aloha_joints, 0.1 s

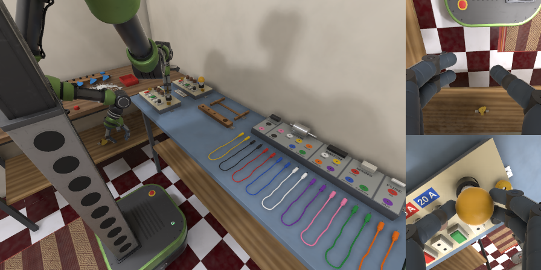R joints -53 36 53 6 -62 167, 458 271 896, -11 -19 -98, -42 -88 22, 35, tips 0 -26 145, 12 26 146, -12 26 146. L joints -7 -39 104 0 -104 0, 104 220 739, 0 0 -100, -99 12 0, 40, tips 0 29 145, 12 -28 147, -12 -28 146. Torso joints 716. Base. Camera -30 -646 1413, 48 58 -65, 77 -64 0
[-0.123, -0.684, 1.812, -0.001, -1.816, 0.004, 0.32, 0.000, 0.029, 0.145, 0.012, -0.028, 0.147, -0.012, -0.028, 0.146, -0.919, 0.630, 0.919, 0.110, -1.074, 2.912, 0.28, 0.000, -0.026, 0.145, 0.012, 0.026, 0.146, -0.012, 0.026, 0.146, 0.716, 0.000, 0.000, 0.000]

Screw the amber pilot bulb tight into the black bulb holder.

[-0.119, -0.684, 1.812, -0.003, -1.816, 0.000, 0.32, 0.000, 0.029, 0.145, 0.012, -0.028, 0.147, -0.012, -0.028, 0.146, -0.922, 0.632, 0.913, 0.090, -1.066, 2.939, 0.16, 0.000, -0.012, 0.141, 0.012, 0.012, 0.142, -0.012, 0.013, 0.142, 0.716, 0.000, 0.000, 0.000]
